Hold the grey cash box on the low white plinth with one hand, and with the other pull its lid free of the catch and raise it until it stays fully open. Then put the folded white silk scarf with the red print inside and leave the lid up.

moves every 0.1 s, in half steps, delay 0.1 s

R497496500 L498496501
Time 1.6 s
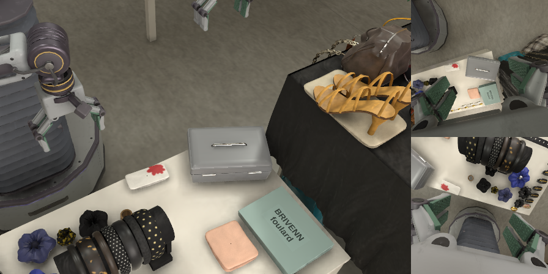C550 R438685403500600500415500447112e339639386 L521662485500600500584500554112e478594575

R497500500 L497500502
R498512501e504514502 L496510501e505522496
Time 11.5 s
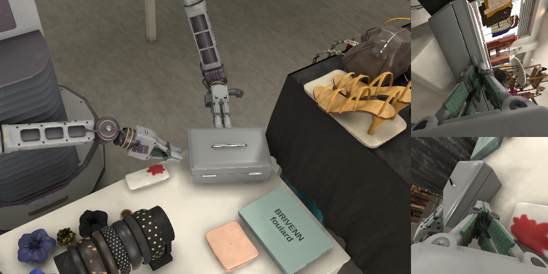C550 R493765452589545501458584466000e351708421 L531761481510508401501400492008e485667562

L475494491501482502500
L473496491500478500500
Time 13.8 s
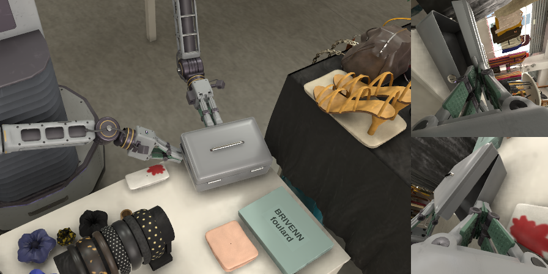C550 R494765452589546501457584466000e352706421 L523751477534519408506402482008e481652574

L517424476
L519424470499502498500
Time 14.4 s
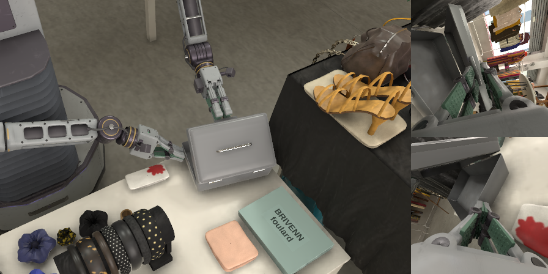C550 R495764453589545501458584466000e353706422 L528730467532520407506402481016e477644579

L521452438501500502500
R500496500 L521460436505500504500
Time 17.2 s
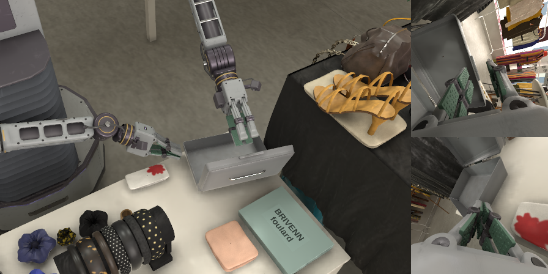C550 R492762453589545501458584466010e351706419 L540715433530538412513407465050e485652567

R484488499500500500532 L482496504506500501500
R483486501e491494485 L480496503506498501500
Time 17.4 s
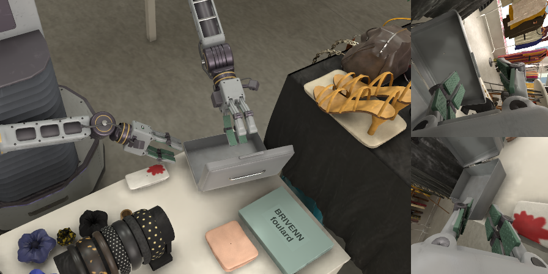C550 R490761453589545500457584466048e349707417 L539715433529540413514408462084e484652568

R482486499e489494483 L480498503506498501500
R482484499e491496485 L478498502506498501500
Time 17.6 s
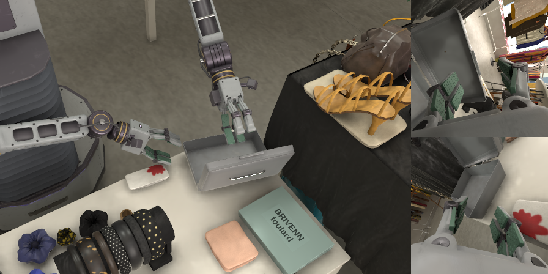C550 R489759453589545501457584466060e348706416 L537715434529542414514409461083e484651568

R482486499 L480498503504498502500
R474482495 L471500502508500504500
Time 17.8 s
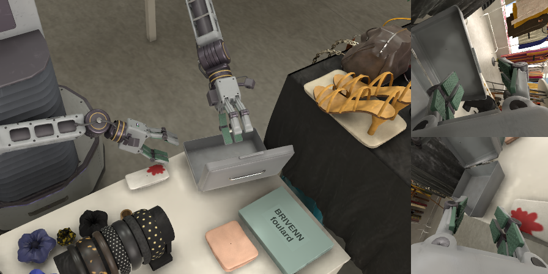C550 R487758453589545501457584466060e346706414 L535715434530544415515410459083e484651569

R447468488 L448506498519498508500
R422456477e437492438 L424508491529498511500
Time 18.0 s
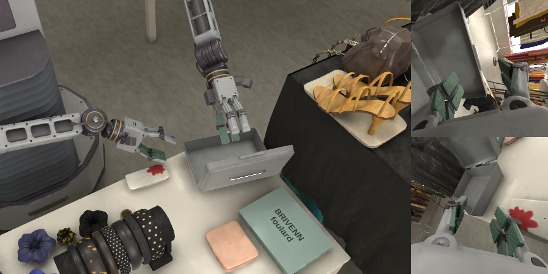C550 R484756453589545501457584466060e344706412 L533715434529546416516411456083e484650569

R411452470e428484434 L416510489533498513500
R410454469e427482438 L418514493533498513500
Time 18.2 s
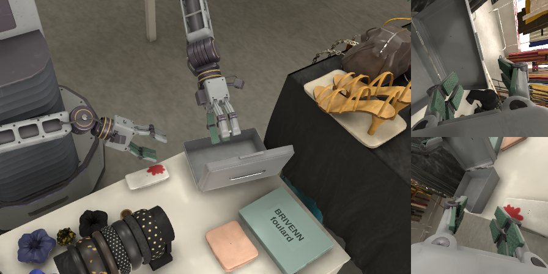C550 R476752450589545500458584466060e337705405 L525716433528556422520417448083e484650569

R410456469e423480443 L419520494533498513500
R411456470e422478449 L424528496535498513500e516532465
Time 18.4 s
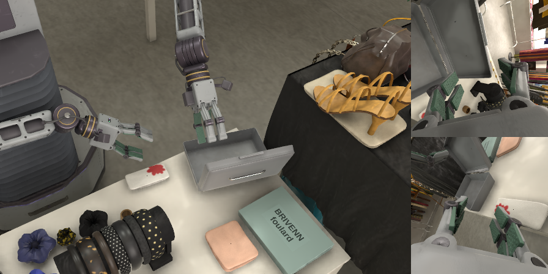C550 R466747447589545500458584466060e329703398 L517718432526566430524425438083e485651567

R411452468e420472453 L426536496535498513500
R410454469e418470457 L426552502537498515500
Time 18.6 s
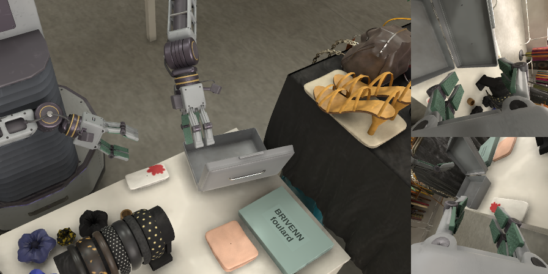C550 R457742443589545501458584466060e320701392 L509721432523575438528434430083e486653564

R410456469e417468461 L432556500533498513500
R410454469e413464466 L436560502533498513500
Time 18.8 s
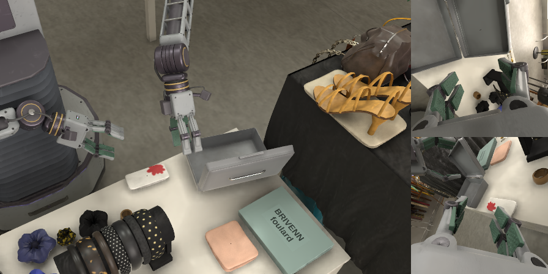C550 R447738440589545500458584466060e311698388 L501727432519584449532446422083e488658559

R410454469e409460472 L437560503533498513500
R413454469e409456477 L438560505533498513500
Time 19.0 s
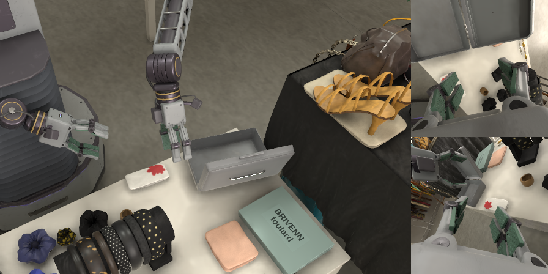C550 R437733437589545500458584466060e301694384 L494733432515590460535457417083e489663554

R418458473e414456483 L438562505533498513500
R428462475e421458490 L438562505533498513500
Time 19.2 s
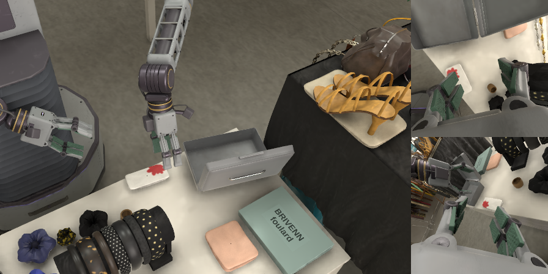C550 R428728433589545500458584466060e292690381 L487740432511595471537469412083e490667547

R447472481 L441558505531498511500
R465480487 L448550505527498509500
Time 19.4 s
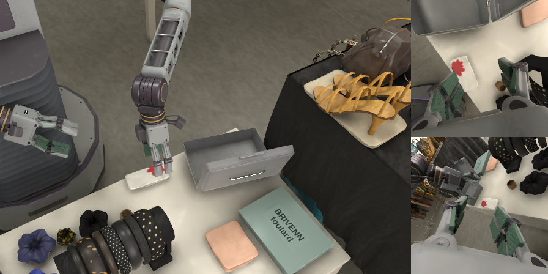C550 R420724431589545500458584466060e283685380 L481747433506598483539482410083e490672540

L461536502519498508500
L474522502512498506500
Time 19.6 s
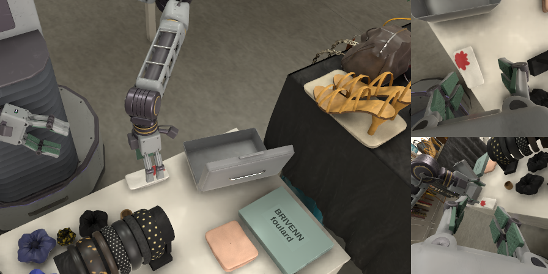C550 R416722429589545501458584466060e278683380 L475753433503600494540493409083e489676534

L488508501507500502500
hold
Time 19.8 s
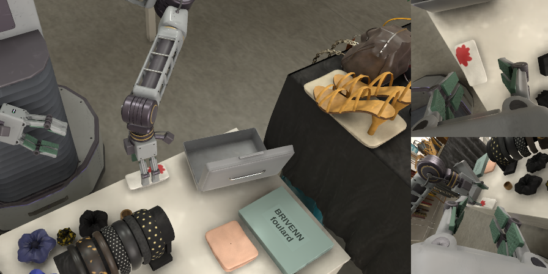C550 R416722429589545501458584466060e277683380 L472756434500600499541499409083e488678531

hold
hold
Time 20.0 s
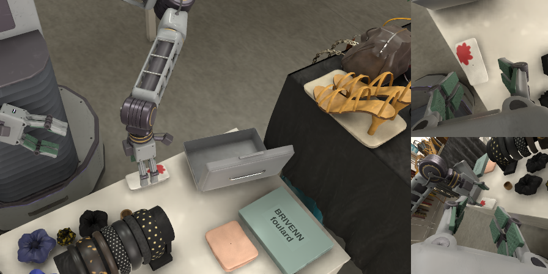C550 R416722429589545501458584466060e277683380 L472756434500600500541500409083e488679530

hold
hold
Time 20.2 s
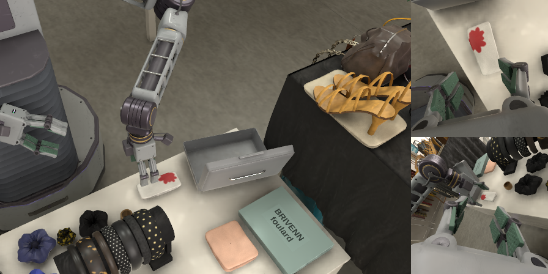C550 R416722429589545501458584466060e277683380 L472756434500600500541500409083e488679530

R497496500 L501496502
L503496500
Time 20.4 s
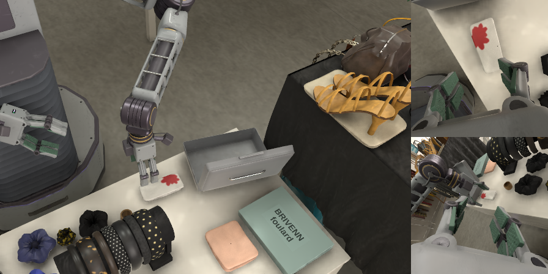C550 R416722429589545501458584466060e277683380 L472756434500600500541500409083e488679530

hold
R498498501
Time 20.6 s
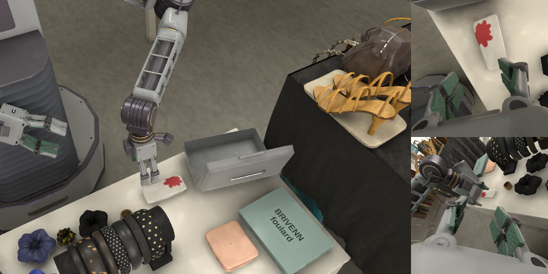C550 R415722429589545501458584466060e277682380 L472756434500600500541500409083e488679531

hold
hold
L506502498
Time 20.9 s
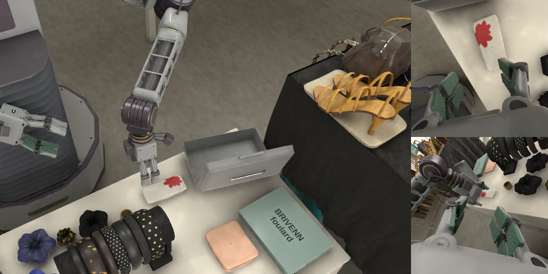C550 R415722429589545501458584466060e277682380 L472756434500600500541500409083e488679531

L519510492500498500500
L539520485
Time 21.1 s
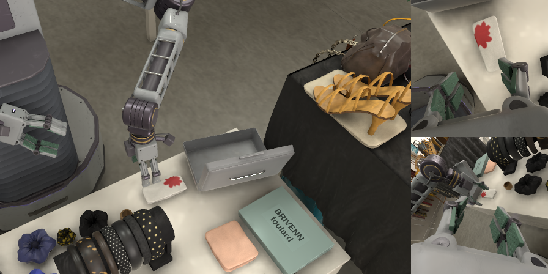C550 R415722429589545501458584466060e277682380 L474757433500600500541500409083e488679530

L557530479500498500500
L557536479
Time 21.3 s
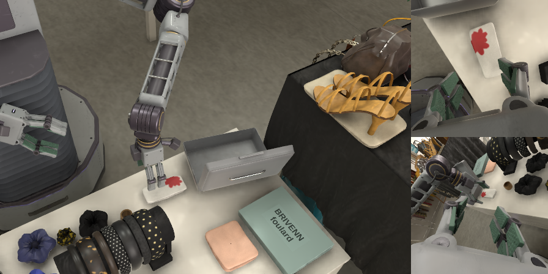C550 R415722429589545501458584466060e277682380 L479760431500600500542500409083e488680529

L546538482499498498500
L527536489499498498500
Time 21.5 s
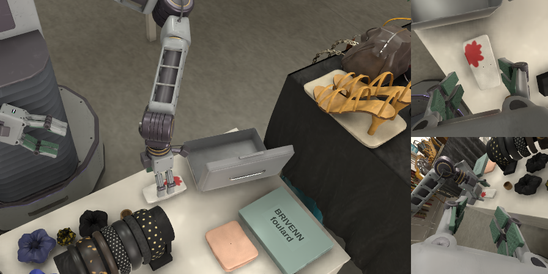C550 R415722429589545501458584466060e277682380 L485764429499600500542500409083e488681526

L512534496
L502522499
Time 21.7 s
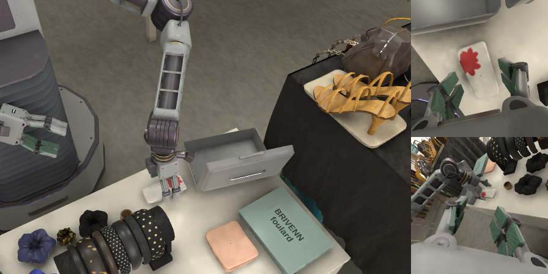C550 R415722429589545501458584466060e277682380 L487769428500600500543500410083e487683525

hold
L498498501
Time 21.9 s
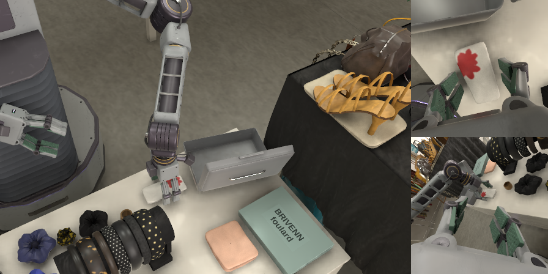C550 R415722429589545501458584466060e277682380 L487771428500600500543500410083e486684524

L497496500500500500467
hold
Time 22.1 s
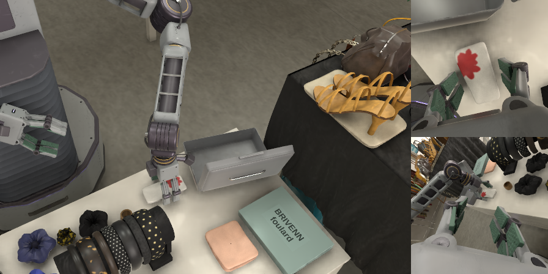C550 R415722429589545501458584466060e277682380 L487771428500600500543500410083e486684524

L500496500
hold
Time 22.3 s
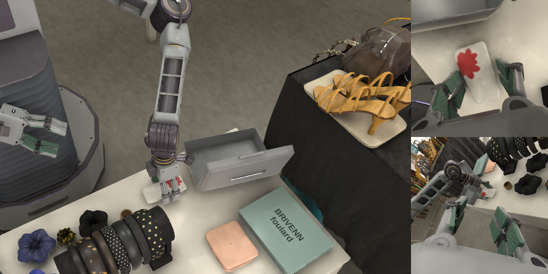C550 R415722429589545501458584466060e277682380 L487771428500600500543500410068e486684524

hold
hold
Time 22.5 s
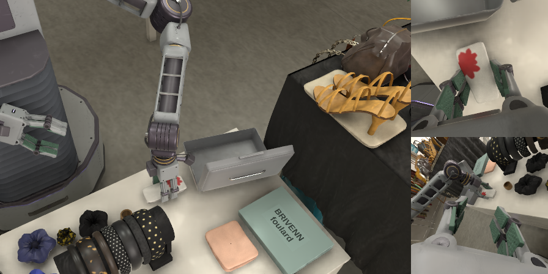C550 R415722429589545501458584466060e277682380 L487771428500600500543500410053e486684524

hold
hold
L498484501
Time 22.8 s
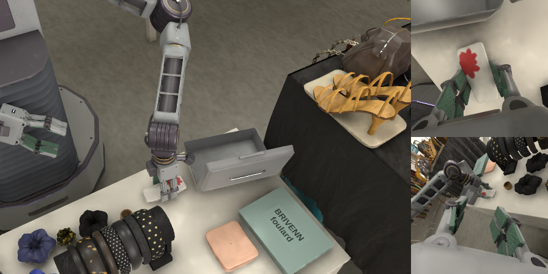C550 R415722429589545501458584466060e277682380 L487771428500600500543500410052e486684524

L498466501
L500438500
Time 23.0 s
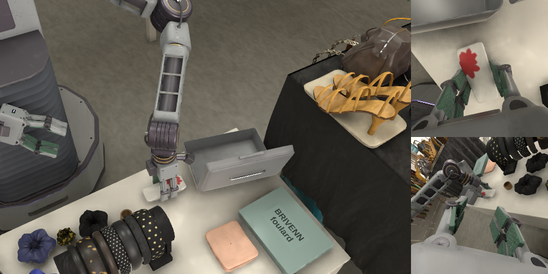C550 R415722429589545501458584466060e277683380 L487769428500600500543500410052e486684524

L501420502500502500500
L517414512500506500500
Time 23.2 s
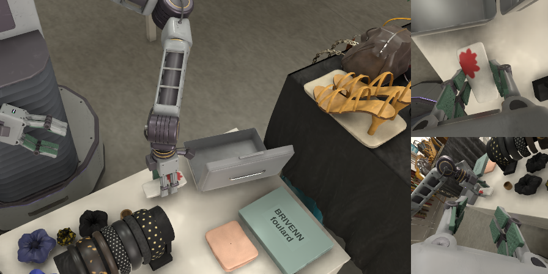C550 R415722429589545501458584466060e277683380 L487762428500600500543500410052e487682525

L536422523500506500500
L559452537500506500500
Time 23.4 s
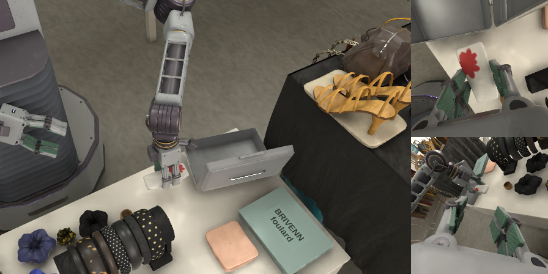C550 R415722429589545501458584466060e277682380 L490753429500600499540499408052e489678527

L578484548500506500500
L588504551500506500500
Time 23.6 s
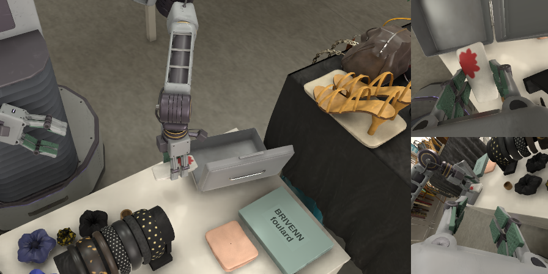C550 R415722429589545501458584466060e277682380 L497749434500600500538500408052e490675531

L589508552500508500500
L586508552502508499500
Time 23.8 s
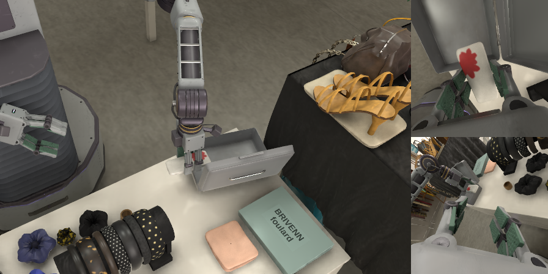C550 R415722429589545501458584466060e277682380 L507750439500600499536500407052e490673536

L585506553502506499500
L581506549499506498500
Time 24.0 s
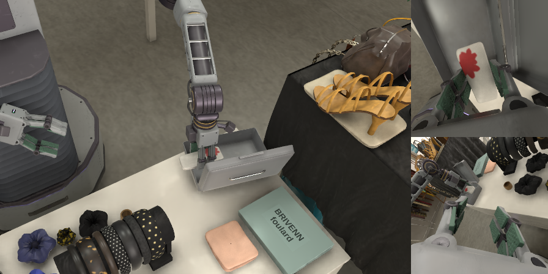C550 R415722429589545501458584466060e277682380 L516752445499600500533500406052e490672539

L576506545499506498500
L554504534
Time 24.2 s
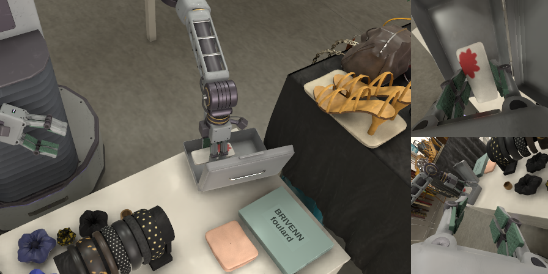C550 R415722429589545501458584466060e277682380 L525753450499600499531500405052e490671541

L536500523502502499500
L516498511
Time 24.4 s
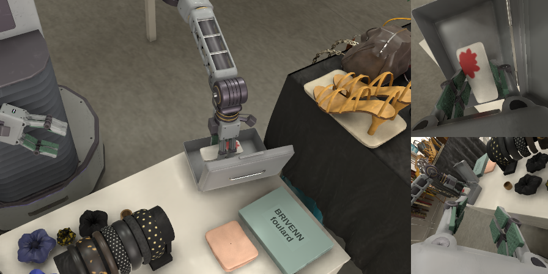C550 R416722429589545501458584466060e277682380 L530753453499600500530500405052e490670542

hold
L498496501
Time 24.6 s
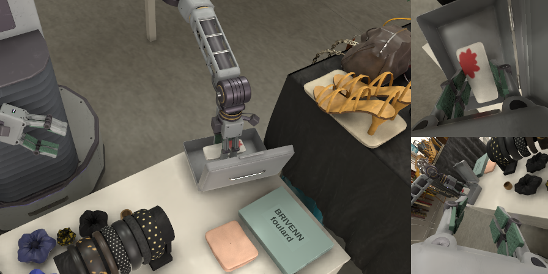C550 R415722429589545501458584466060e277682380 L532754454500600500530500405052e490670542

hold
hold
hold
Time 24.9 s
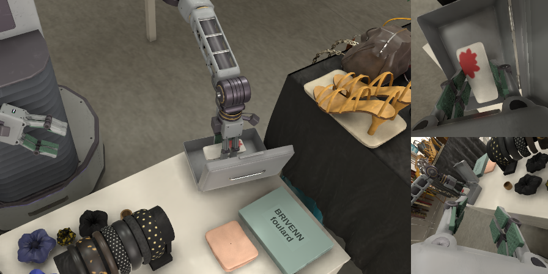C550 R415722429589545501458584466060e277682380 L532754454500600500530500405052e490670542

L497496500
hold
L497496500
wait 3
L497508500
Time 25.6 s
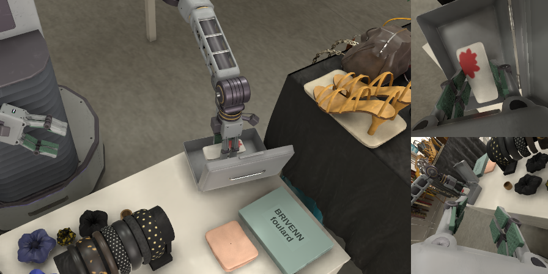C550 R415722429589545501458584466060e277682380 L531754454500600500530500405052e490670542

L499522498
L499540498
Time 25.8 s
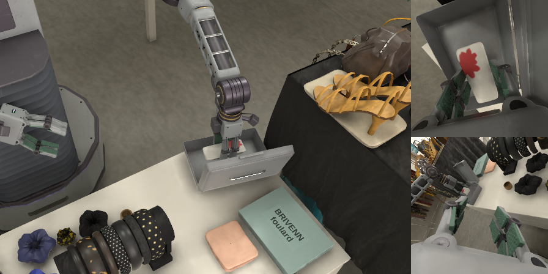C550 R415722429589545501458584466060e277682380 L531754454500600500530500405052e490671542

L499548498e498514481
L499546498
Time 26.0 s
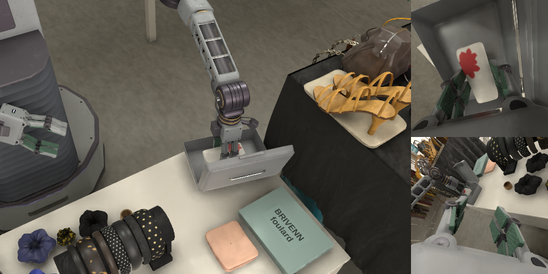C550 R415722429589545501458584466060e277682380 L531759454500600500530500405052e490672541

L500536500
L498528501
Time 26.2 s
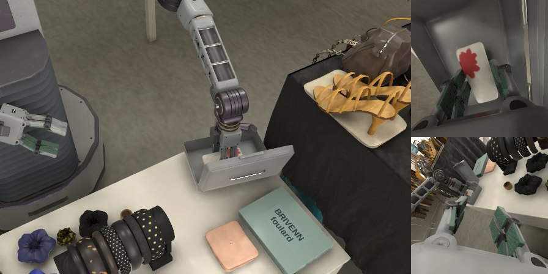C550 R416722429589545501458584466060e277682380 L532765454500600500530500405052e489673539

L498520501499500498526
L498510501
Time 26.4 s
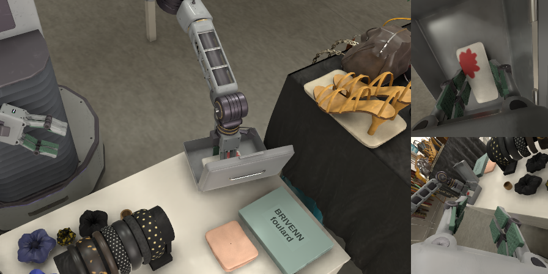C550 R415722429589545501458584466060e277682380 L532768454500600500530500405052e489675538

hold
hold
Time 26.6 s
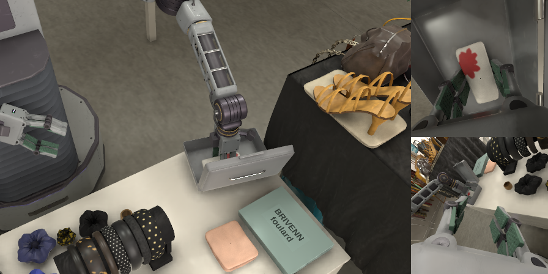C550 R415722429589545501458584466060e277682380 L531770454500600500530500405065e489676538

hold
hold
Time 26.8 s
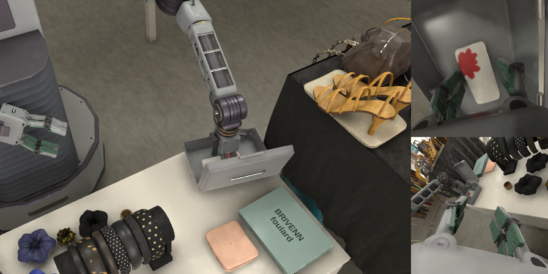C550 R415722429589545501458584466060e277682380 L531770454500600500530500405078e489676538

L497480500
L497460500
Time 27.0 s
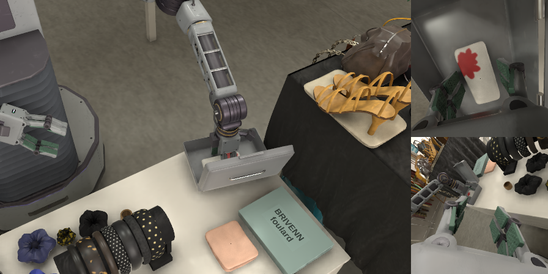C550 R415722429589545501458584466060e277682380 L531770454500600500530500405078e489676538

L500434500
L500414503500500500512
